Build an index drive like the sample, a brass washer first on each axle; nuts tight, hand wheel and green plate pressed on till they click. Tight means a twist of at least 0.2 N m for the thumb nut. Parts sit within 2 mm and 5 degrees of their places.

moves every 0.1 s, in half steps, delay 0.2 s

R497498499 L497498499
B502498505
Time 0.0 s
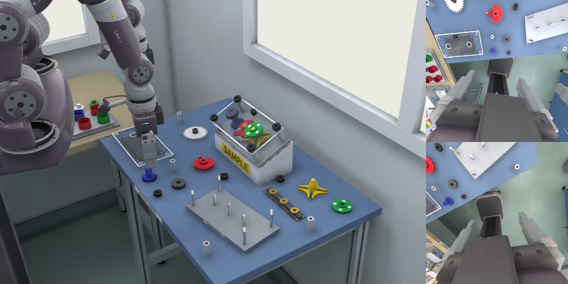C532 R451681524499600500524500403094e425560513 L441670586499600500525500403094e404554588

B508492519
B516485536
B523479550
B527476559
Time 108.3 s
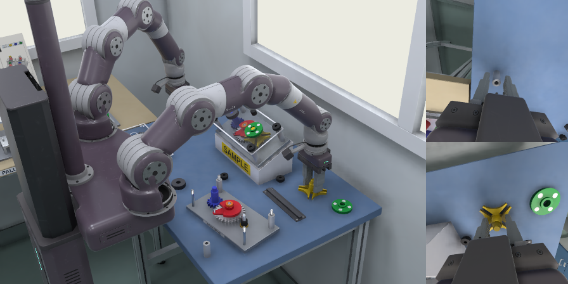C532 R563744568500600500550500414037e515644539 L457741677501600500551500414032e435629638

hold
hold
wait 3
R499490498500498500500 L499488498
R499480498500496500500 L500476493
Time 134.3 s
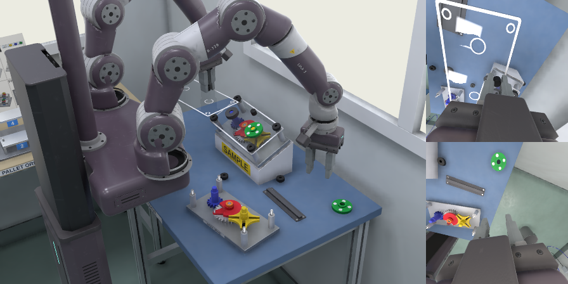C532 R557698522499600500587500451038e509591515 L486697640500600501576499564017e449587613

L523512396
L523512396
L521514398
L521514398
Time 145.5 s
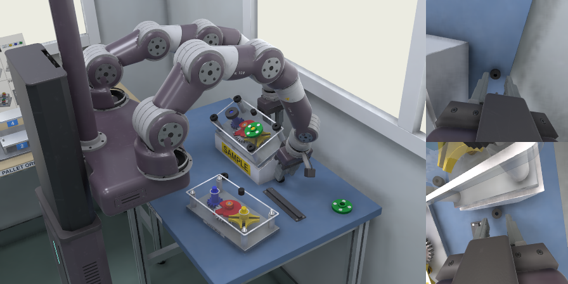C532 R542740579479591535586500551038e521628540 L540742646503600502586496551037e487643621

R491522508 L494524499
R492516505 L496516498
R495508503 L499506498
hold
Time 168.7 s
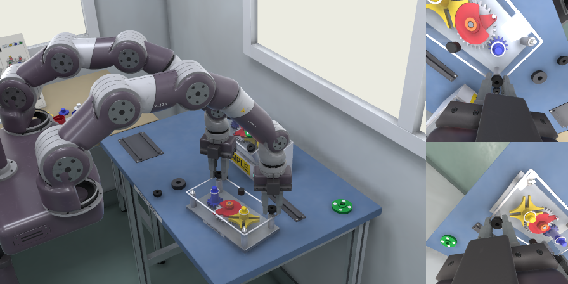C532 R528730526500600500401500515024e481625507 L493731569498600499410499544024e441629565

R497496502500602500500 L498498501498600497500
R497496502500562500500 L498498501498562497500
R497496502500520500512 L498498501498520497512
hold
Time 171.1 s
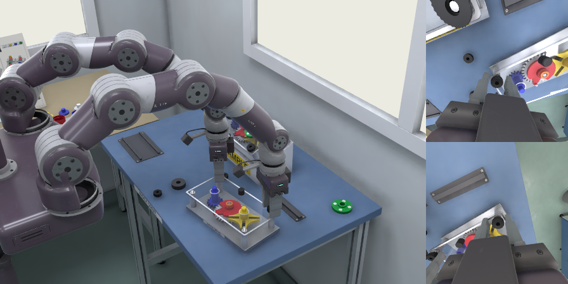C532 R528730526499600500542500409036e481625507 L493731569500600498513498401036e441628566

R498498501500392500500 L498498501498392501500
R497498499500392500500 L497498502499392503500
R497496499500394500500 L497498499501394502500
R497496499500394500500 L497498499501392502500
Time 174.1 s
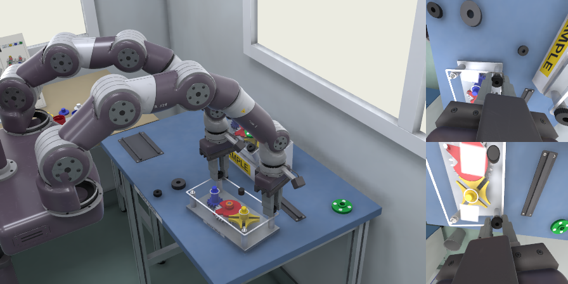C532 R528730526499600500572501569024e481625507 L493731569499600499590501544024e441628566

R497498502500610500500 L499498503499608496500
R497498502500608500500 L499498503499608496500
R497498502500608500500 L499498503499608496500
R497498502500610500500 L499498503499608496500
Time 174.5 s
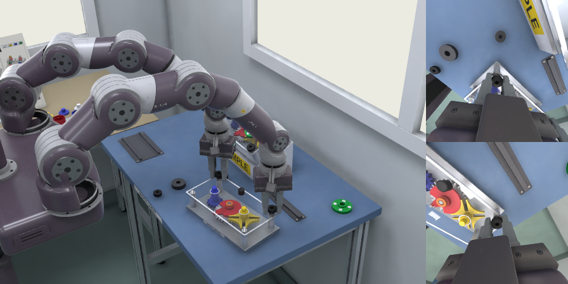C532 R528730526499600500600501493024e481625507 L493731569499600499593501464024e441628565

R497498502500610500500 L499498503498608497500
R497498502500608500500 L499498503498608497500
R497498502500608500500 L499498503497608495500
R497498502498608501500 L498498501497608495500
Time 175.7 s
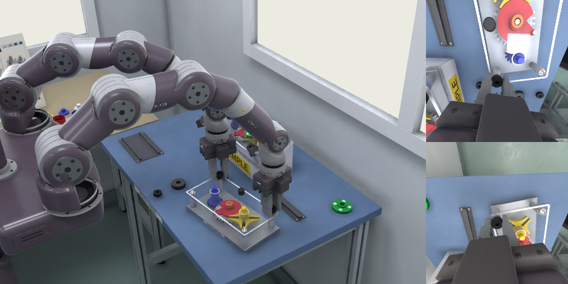C532 R528730526499600500416499445024e481625507 L493732569498600499404498473024e441629566

R497498502500610500500 L498498501499608496500
R497498502500608500500 L498498501498608497500
R497498502500608500500 L498498501498608497500
R497498502500600500500 L498498501497600495500
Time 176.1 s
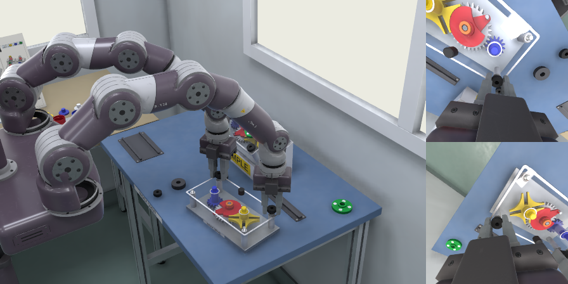C532 R528730526499600500403499526024e481625507 L493732569498600499415499553024e441629565

R497498502500562500500 L498498501497562495500
R497498502500522500512 L498498501498520497512
hold
hold
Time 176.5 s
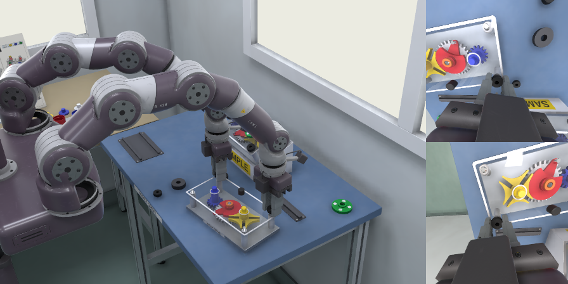C532 R528730526499600500440500580024e481625507 L493732569499600499468500595024e441629565

R497496499 L497498499
R497496499500492500500 L497498499500492500500
R497498499500454500500 L497498499500454500500
R498498501500414500500 L497498499498414501500
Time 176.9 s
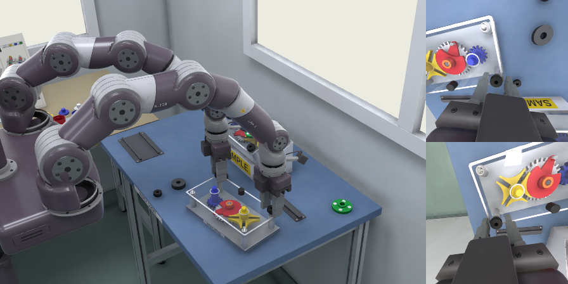C532 R528730526499600500442500581036e481625507 L493732569499600499469501595036e440629566

R498498501500396500500 L496498501499396503500
R498496501500392500500 L497498502499392503500
R497498499500392500500 L498498501501392502500
R497498499500392500500 L497498499501392502500
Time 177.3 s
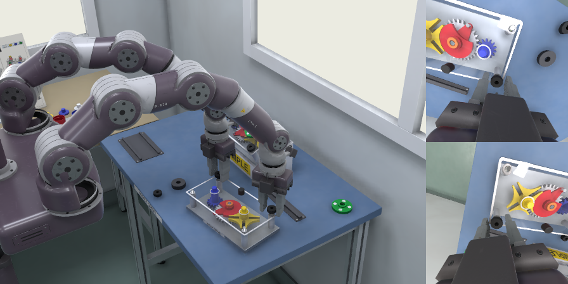C532 R528730526499600499408499539036e481625508 L493732569499600498424500565036e440629566

R497498499500392500500 L497498499499392503500
R497496499500392500500 L497498499499392503500
R498498501500392500500 L498498501501392502500
R498498501500392500500 L498498501501392502500
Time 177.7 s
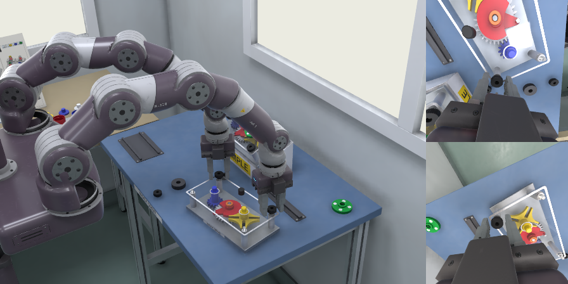C532 R528730526499600499409499458036e481625508 L493732569499600498401499487036e441629566

R497498499500392500500 L497498499498392501500
R497496499501392502500 L496498501498392501500
R496496501501392502500 L496498501499392503500
R497498502500392500500 L497498499499392503500
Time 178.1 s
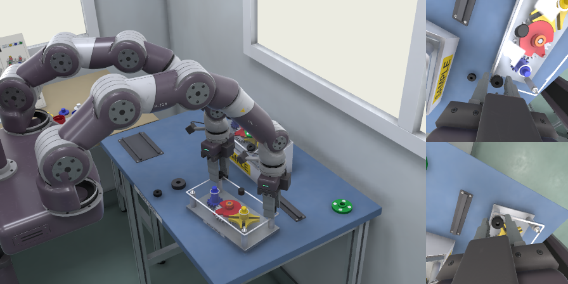C532 R528731526500600499470499405036e481625507 L493732569500600498443498418036e441629566

R498498501499392498500 L498498501499392503500
R498498501500392500500 L498498501499392503500
R497498499500392500500 L497498499501392502500
R497498499500392500500 L497498499501392502500
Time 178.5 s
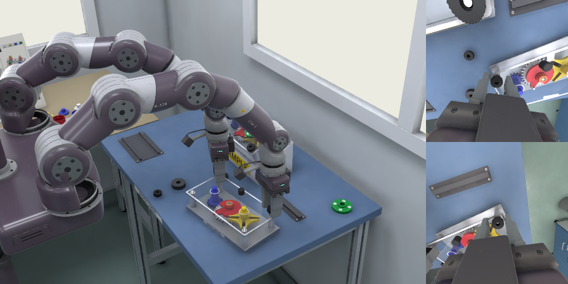C532 R528730526499600500551500414036e481625507 L493732569499600498523498403036e441628566

R497498499500392500500 L496498501500392500500
R498498501500392500500 L497498502500392500500
R497496502500392500500 L498498501499392503500
R496496501500392500500 L498498501499392503500
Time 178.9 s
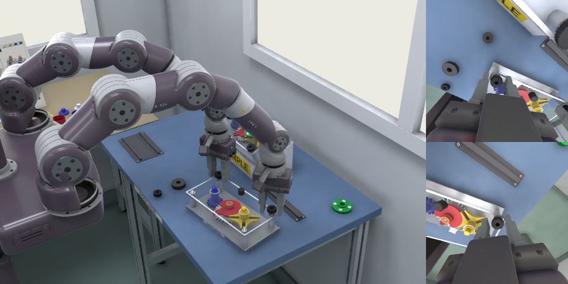C532 R528730526499600500598501480036e482625507 L493732569500600499587500452036e440628565

R497498499500392500500 L497498499500394500500
R497498499500392500500 L497498499500394500500
R497498499502392499500 L497498499499392503500
R497498499502392499500 L497498502499392503500
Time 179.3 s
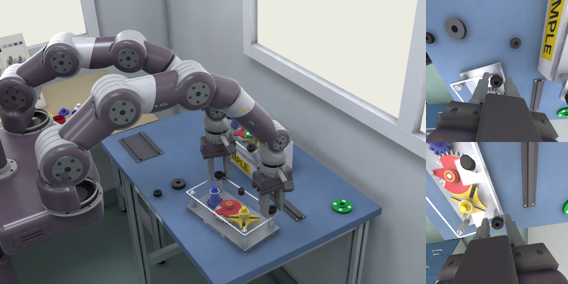C532 R528730526499600499581501559036e482625507 L493732569500600499595501532036e441628565

R498498501500392500500 L498498501501392502500
R498498501500400500500 L498498501500400500500
R498498501500440500500 L497498499500438500500
R496498501500480500500
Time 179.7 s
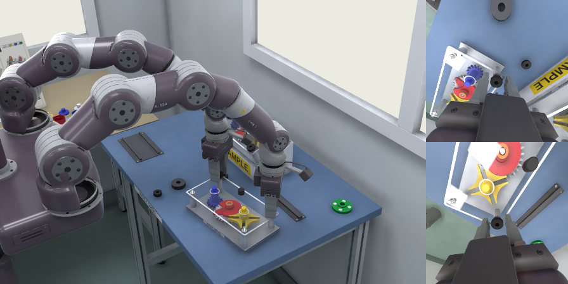C532 R528730526499600499511501599036e482625507 L493732569499600499540502591036e441629566

L498498501500498500500
R497496499
hold
R498498501500500500464 L496498501500500500464
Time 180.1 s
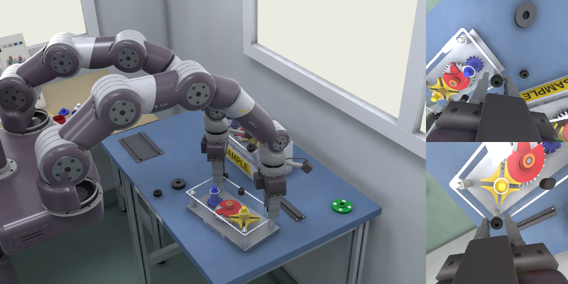C532 R528731526499600499483500599036e482625508 L493732569499600499514501599036e441628566

hold
hold
L498498501
hold
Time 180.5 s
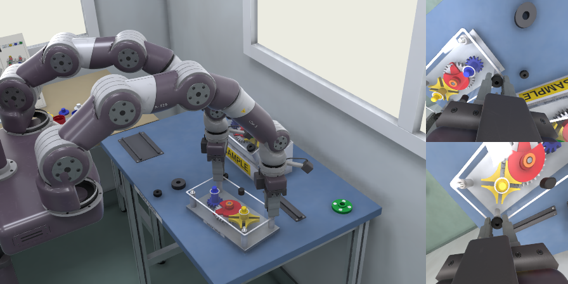C532 R528730526499600499483500599025e482625507 L493732569499600499514501599024e441628566

hold
R497498502501548497500 L498498501501546497500
R497498502499594498500 L498498501501592497500
R497498502500606500500 L498498501501606497500
R497498502500608500500 L498498501501608497500
R497498502500610500500 L498498501499608496500
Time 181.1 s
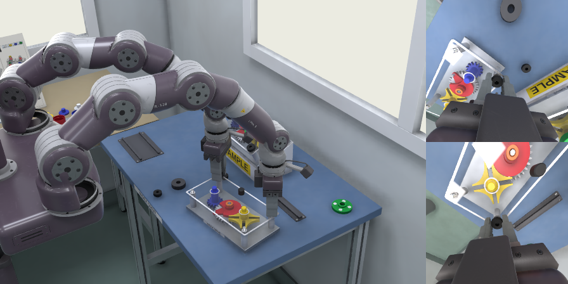C532 R528730526499600499518501598025e482625507 L493732569499600499547502588024e441628566

R497498502500610500500 L498498501499608496500
R497498502500608500500 L498498501501608497500
R497498502500608500500 L498498501501608497500
R497498502500610500500 L498498501499608496500
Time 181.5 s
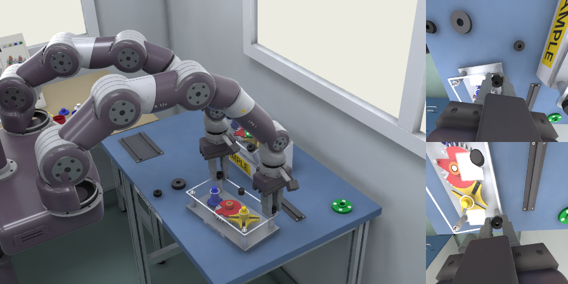C532 R528730526499600500585501553025e482625507 L493732569499600499597501525024e441628566

R497498502500610500500 L498498501499608496500
R497498502500608500500 L498498501499608496500
R496498501500608500500 L498498501499608496500
R496498501498610501500 L498498501498608497500
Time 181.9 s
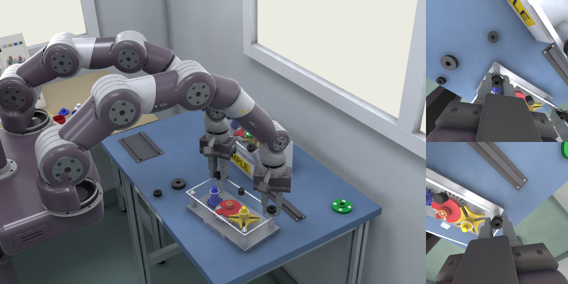C532 R528730526499600500596501473025e482625507 L493732569499600499584501445024e441629565

R496498501498610501500 L498498501498608497500
R496498501500608500500 L498498501497608495500
R497498502500608500500 L498498501497608495500
R497498502500608500500 L498498501498608497500
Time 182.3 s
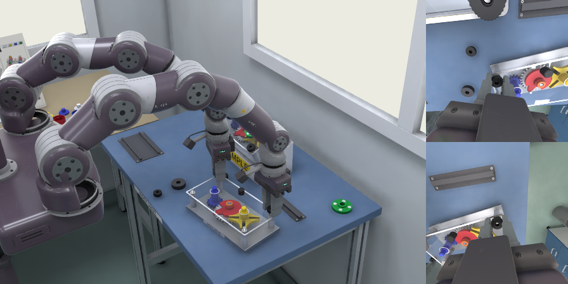C532 R528731526499600500545500410025e482625507 L493732569498600499516500401024e441629565

R497498502500608500500 L498498501498608497500
R497498502500608500500 L498498501498608497500
R497498502500608500500 L498498501499608498500
R497498502500608500500 L498498501499608498500
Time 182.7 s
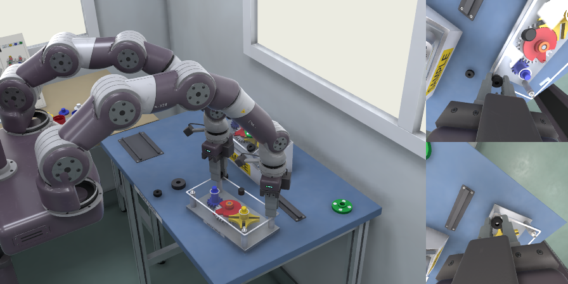C532 R528731526499600500464500407025e482625507 L493732569499600499438499422024e441629566

R497498502498608501500 L498498501498608497500
R497498502498608501500 L498498501499608496500
R497498502500608500500 L498498501499608496500
R497498502500608500500 L498498501499608496500
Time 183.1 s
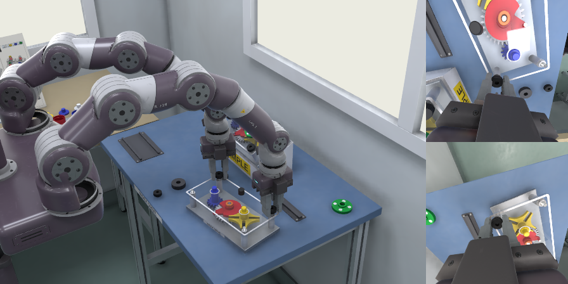C532 R528731526499600500407499464025e482625507 L493732569499600498400499494024e441629566

R497498502500608500500 L498498501499608496500
R497498502500608500500 L498498501499608496500
R497498502500602500500 L498498501499600496500
R497498502500562500500 L498498501498562497500
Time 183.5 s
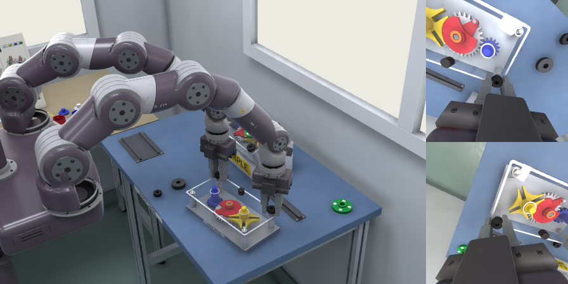C532 R528731526499600500411500545025e482625507 L493732569498600499428499570024e441629565

R497498502500520500511 L498498501498522497512
hold
hold
hold
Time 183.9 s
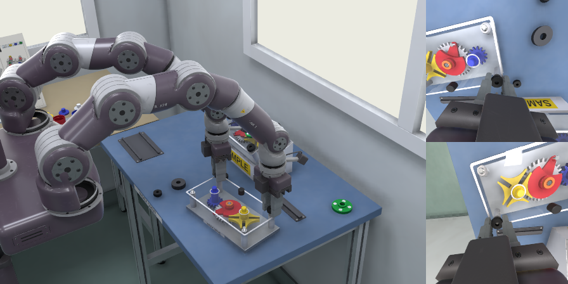C532 R528731526499600500442500581027e482625507 L493732569499600500469500595036e441629565

R497496499500494500500 L497498499500492500500
R497496499500460500500 L497498499500454500500
R498498501500422500500 L497498499498416501500
R498498501500408500500 L498498501498398501500
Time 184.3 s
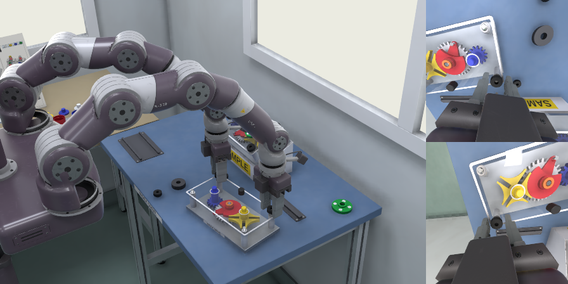C532 R528731526499600500440500580036e482625507 L493732569499600499467501594036e440629565

R498498501500406500500 L498498501501394502500
R497498499500404500500 L497498499499396503500
R497498499500404500500 L497498499499396503500
R497498499500406500500 L497498502501396502500
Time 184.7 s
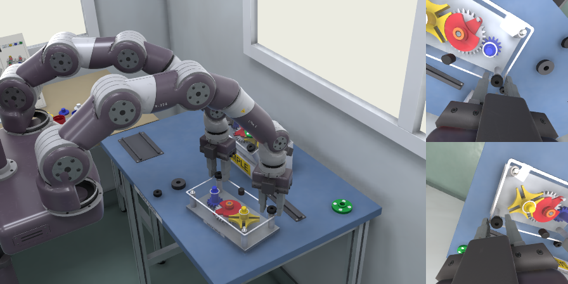C532 R528731526499600499404499528036e482625508 L493732569500600499413500549036e440629566

R498498501500406500500 L498498501501396502500
R497496499500406500500 L497498499499396503500
R497496499500406500500 L497498499499396503500
R497498499500406500500 L498498501500394500500
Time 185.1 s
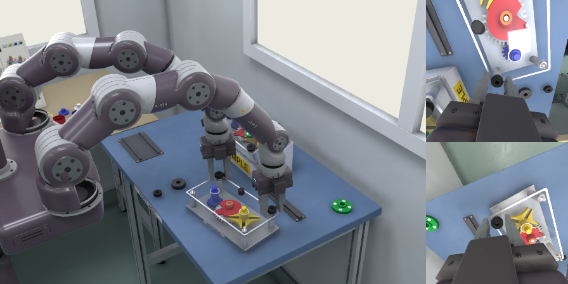C532 R528731526499600499410499456036e482625508 L493732569499600499404499471036e441629566

R497498502500404500500 L498498501500394500500
R497498502500404500500 L496498501499396503500
R497498499500406500500 L496498501499396503500
R497498499500406500500 L497498499499396503500
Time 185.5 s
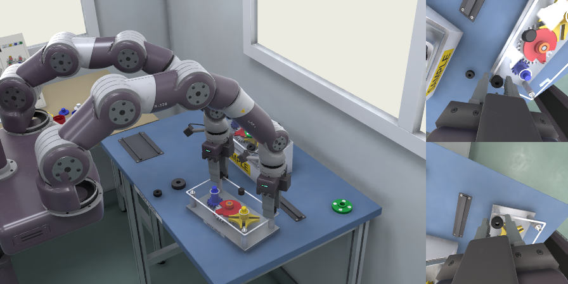C532 R528731526500600500463500407036e481625507 L494732569500600499455499411036e440629566

R497496499500406500500 L497498499499396503500
R498496501498406501500 L498498501500396500500
R498498501498404501500 L497498502500396500500
R497498502500404500500 L496498501499396503500
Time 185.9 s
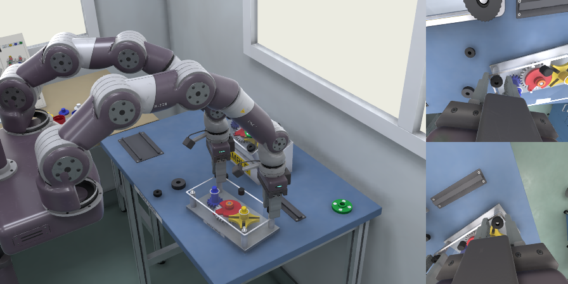C532 R528731526500600500534500406036e481625507 L493732569499600498533499406036e441629566

R496498501500406500500 L497498499499394503500
R497498499500406500500 L497498499500394500500
R497498499500406500500 L498498501500396500500
R497498499500406500500 L498498501499396503500
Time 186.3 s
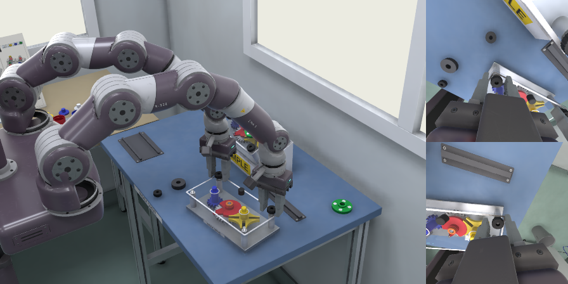C532 R528731526499600499588501453036e482625508 L493732569499600499591500459036e441629566

R498498501500404500500 L497498502499396503500
R498498501500404500500 L496498501501396502500
R497498499500412500500 L497498499500402500500
R497496499500446500500 L497498499500440500500
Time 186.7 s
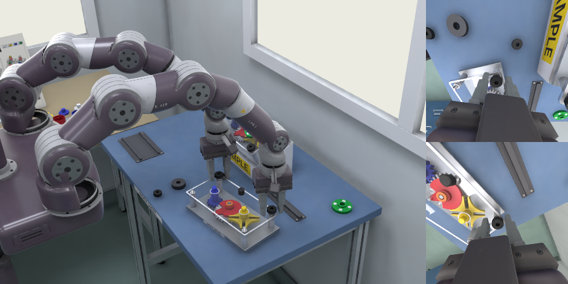C532 R528731526499600499597501524036e482625507 L493732569499600499593501537036e441629566

L498498501500480500500
L498498501
hold
hold
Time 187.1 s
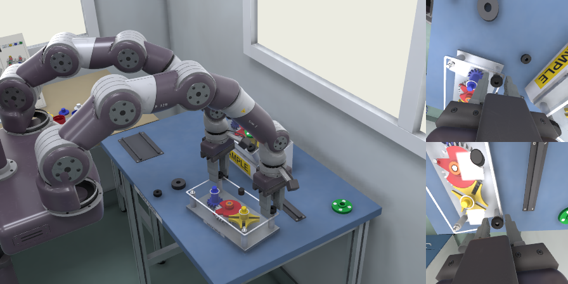C532 R528730526499600499578501562036e482625507 L493732569500600499566501575036e441629565

R496498501502500499464 L497498499500500500464
hold
R497498499500500500500
hold
hold
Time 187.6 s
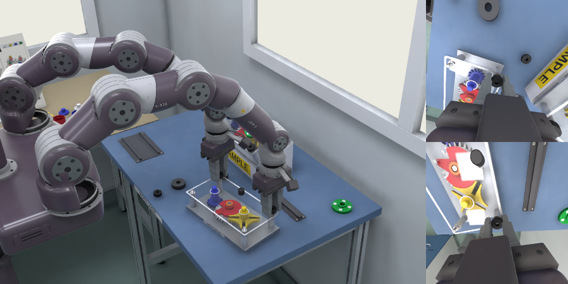C532 R528731526499600500579501562025e482625507 L493732569499600499566501575024e441629565

hold
R498498501500540500500 L498498501499546498500
R498498501500582500500 L498498501501590497500
R497498499500594500500 L498498501501604497500
R497498499500594500500 L498498501501604497500
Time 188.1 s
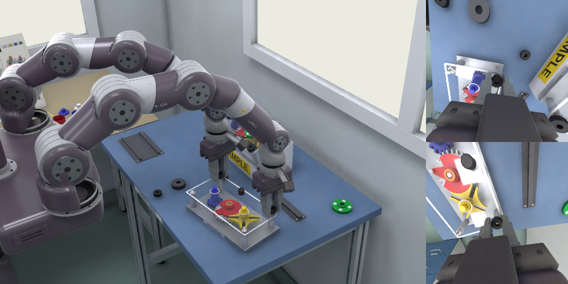C532 R528731526499600500590501544025e482625507 L493732569499600499582501557024e441629565

R497498499500596500500 L498498501499604496500
R496498501500596500500 L498498501499606496500
R496498501500594500500 L498498501499606496500
R496498501498594501500 L498498501499604496500
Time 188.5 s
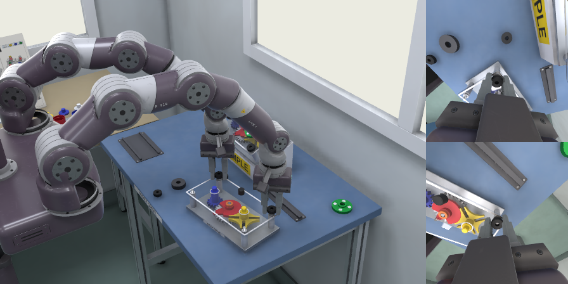C532 R528731526499600500596501472025e482625507 L493732569499600499598501481024e441629565

R496498501498594501500 L498498501499604496500
R496498501500594500500 L498498501499604496500
R496498501500596500500 L498498501498604497500
R496498501500596500500 L498498501498606497500
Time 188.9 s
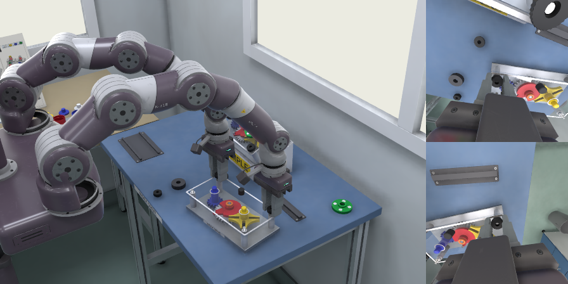C532 R528731526499600500553500415025e482625507 L493732569499600499554500416024e441629565

R494498502500594500500 L498498501497606495500
R494498502500594500500 L500498500497604495500
R494498502500596500500 L498498501498604497500
R494498502498596501500 L498498501498604497500
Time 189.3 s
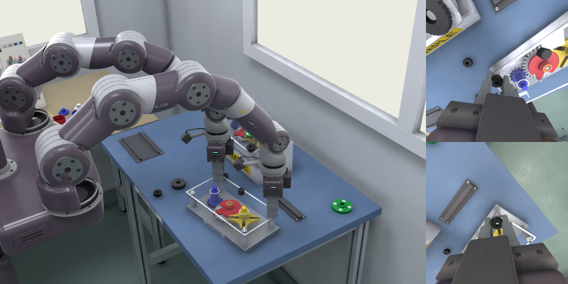C532 R528731526500600500483500401025e482625507 L493732569499600499476499403024e441629565

R495498503498594501500 L498498501498604497500
R495498503498594501500 L498498501499604498500
R495498503500594500500 L498498501499606498500
R495498503500594500500 L498498501498606497500
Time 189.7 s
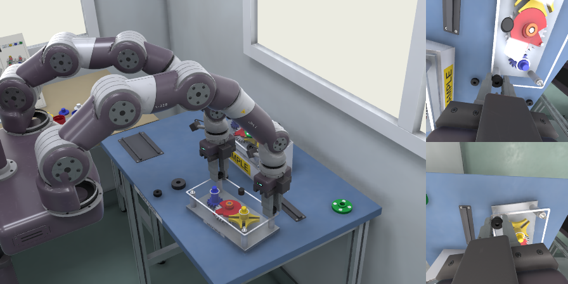C532 R528731526500600500421500438025e482625507 L493732569499600499414499449024e440629566

R495498503500596500500 L498498501498604497500
R495498503500596500500 L498496501499604496500
R495498503500596500500 L498496501499606496500
R498498504500596500500 L498496501499606496500
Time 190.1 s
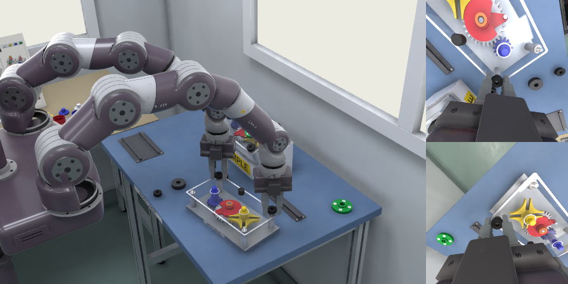C532 R528731526500600500400500507025e482625507 L493732569498600498404499527024e441629566

R497498502500596500500 L498496501499606496500
R496498501500590500500 L497496499501602497500
R494498499500558500500 L496496501501566497500
R494498502500524500500 L496498501499524498500
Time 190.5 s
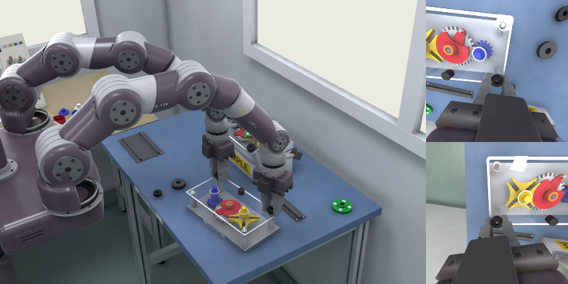C532 R529731526500600500428500570025e482625508 L494732569499600499451501587025e440629566

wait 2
R496498501
hold
R496498501500502500511 L496498501500500500511
hold
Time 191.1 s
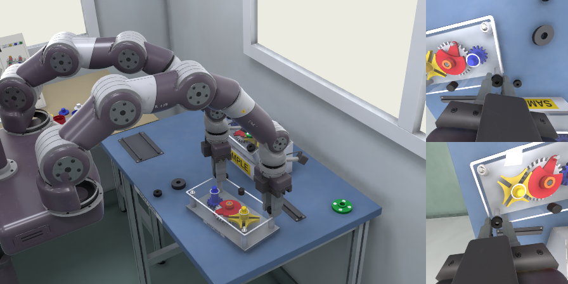C532 R528731526500600500441500581025e482625507 L493732569499600499469501595024e440629566

hold
hold
R498490501 L498490501
R498478501 L498478501
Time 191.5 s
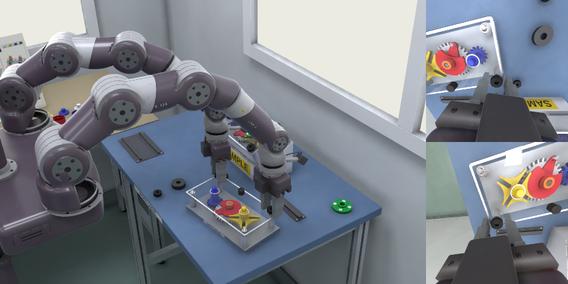C532 R528731526499600500442500581036e482625507 L493732569499600499469501595035e440629565

R493470500500494500500 L498470501500492500500
R486470500500482500500 L498472504500480500500
R476476499500464500500 L496476508498460501500
R461482499498442501500 L496482512498434504500
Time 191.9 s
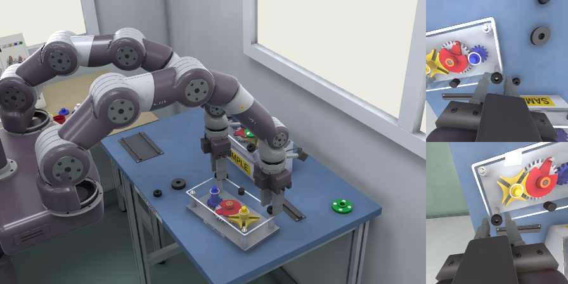C532 R528727526499600500441500580036e481622507 L493728569499600499466501594035e440626565

R452484500498426501500 L498486516498420504500
R448486501500418500500 L498490516497414502500
R442490500500414500503 L495492515497412502500
R444490498500414500500 L497494517497412502500
